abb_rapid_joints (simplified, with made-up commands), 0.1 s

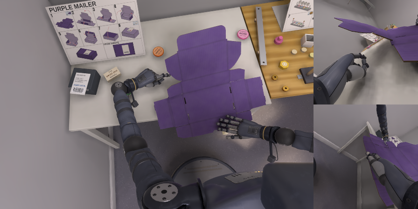R joints 8 58 -66 115 20 -12 -4, 324 -130 757, 30 15 -94, 30 92 25, 29, tips 55 104 74, 27 143 97, 4 154 102, -18 145 97, -40 124 84. L joints 34 19 -2 43 91 -77 -96, 612 211 823, 20 -55 -81, -35 74 -58, 0, tips 33 -78 95, 29 -110 121, 5 -41 64, -10 -38 59, -22 -37 55. Torso joints 751. Base. Camera 137 198 1772, 35 4 -94, -11 -99 -8
T_ROB_R: MoveAbsJ [8.1,58.1,-65.6,114.8,20.1,-12.4,-3.9], v10, fine, tool0;
T_ROB_R: g_MoveTo 29.5;
T_ROB_R: Set_thumb [55.3,104.0,74.3];
T_ROB_R: Set_index [26.8,143.4,96.7];
T_ROB_R: Set_middle [4.2,153.6,102.3];
T_ROB_R: Set_ring [-17.6,145.1,97.1];
T_ROB_R: Set_little [-40.1,124.3,83.7];
T_ROB_L: MoveAbsJ [33.9,18.6,-1.7,42.7,91.3,-77.2,-95.8], v10, fine, tool0;
T_ROB_L: g_MoveTo 0.0;
T_ROB_L: Set_thumb [32.7,-77.7,94.6];
T_ROB_L: Set_index [28.8,-109.9,121.3];
T_ROB_L: Set_middle [5.4,-40.6,63.6];
T_ROB_L: Set_ring [-9.7,-37.7,58.9];
T_ROB_L: Set_little [-21.6,-37.4,54.7];
Set_torso [750.7];
Set_base [0.0,0.0,0.0];

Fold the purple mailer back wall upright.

T_ROB_R: MoveAbsJ [8.2,57.9,-65.6,114.8,20.2,-12.8,-3.8], v10, fine, tool0;
T_ROB_R: g_MoveTo 29.7;
T_ROB_R: Set_thumb [56.0,103.7,74.4];
T_ROB_R: Set_index [26.5,143.2,96.1];
T_ROB_R: Set_middle [3.3,153.6,102.3];
T_ROB_R: Set_ring [-18.3,144.4,97.8];
T_ROB_R: Set_little [-40.5,124.2,84.3];
T_ROB_L: MoveAbsJ [33.5,15.3,-2.4,43.9,90.5,-75.1,-95.4], v300, fine, tool0;
T_ROB_L: Set_thumb [33.2,-78.3,93.9];
T_ROB_L: Set_index [28.8,-109.4,121.4];
T_ROB_L: Set_middle [5.4,-40.6,63.5];
T_ROB_L: Set_ring [-9.7,-37.9,58.5];
T_ROB_L: Set_little [-22.1,-37.4,55.4];
